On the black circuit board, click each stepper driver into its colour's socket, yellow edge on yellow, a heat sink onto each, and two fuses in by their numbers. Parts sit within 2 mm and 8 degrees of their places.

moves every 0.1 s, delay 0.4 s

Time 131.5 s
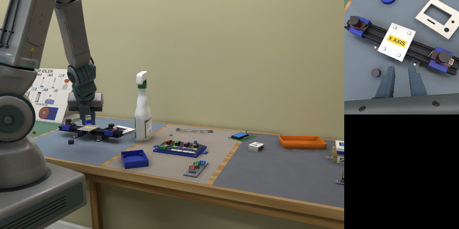C513 R419575539489584553599505513022e424452461

R446500521500491499500
R446499522500490499500
R448500522500490500500
R447501523500491499500
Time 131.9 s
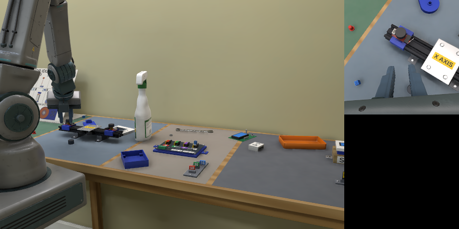C513 R396575548482585550596505526022e416453471

R448501523501491499500
R448502524501490499500
R449503524501491499500e484517529
R450506525501492500500e480519529
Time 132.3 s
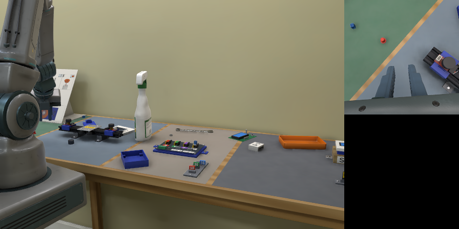C513 R373575557477585547592503540022e409457481

R451508524501493500500
R461514521501495499500
R471518516501497500500
R484519508501498500500
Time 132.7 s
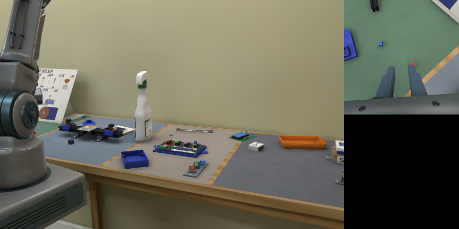C513 R351577567473586544586501551022e402465494

R495516502
R500509500
hold
hold
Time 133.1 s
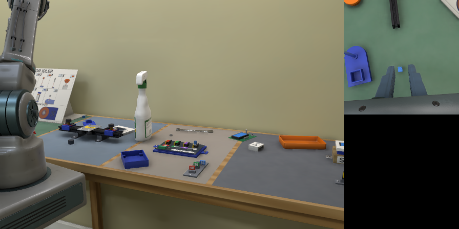C513 R335583575470585543582500557022e393473503

hold
R501504500
R501508501
R501510501
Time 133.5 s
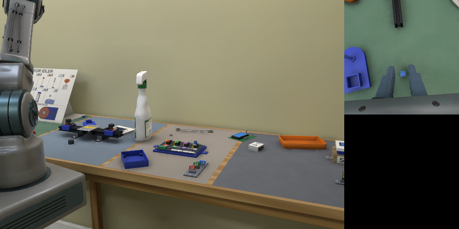C513 R335587576470585543582500558022e391473503

R501509500
R500507499
R500504500
hold
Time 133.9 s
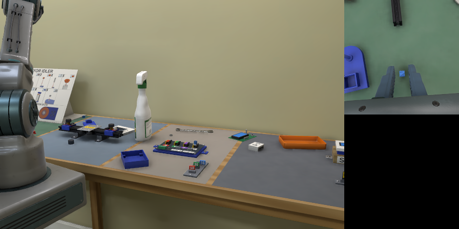C513 R335589576470585543582500558022e390475504

hold
R500500500500500500478
hold
hold
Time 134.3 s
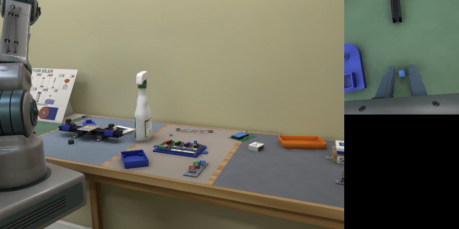C513 R335591576470585543582500558022e388475504

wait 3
R502494499
R504487497
R513483490499501500500
R524485482
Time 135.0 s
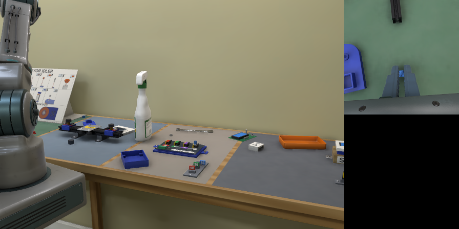C513 R335591576470585543582500558008e388475504

R535487476498504499500
R541488471496506498500
R545491470494509498500
R548493471494510498500
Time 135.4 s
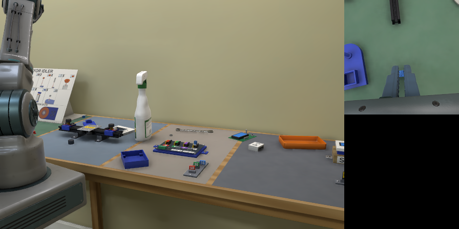C513 R339586573471585543582500557008e394470500

R548495472494510498500
R548495473494510498500
R550496475495511499500
R550496476496511499500e519489474
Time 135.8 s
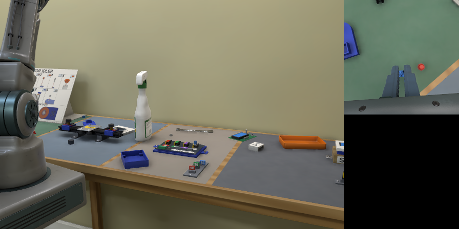C513 R357582561477588540588501548008e404462489

R550497477496511499500e518491474
R551497478497511500500e522493475
R552498479497511500500e525495476
R552498481498510500500e526496476
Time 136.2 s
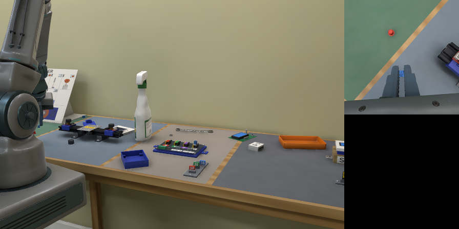C513 R378580550484592537594503534008e414457479

R552498482499510500500e526498476
R553498483500511500500e525499475
R554499485500511499500e524501475
R554499486501511499500e524503476
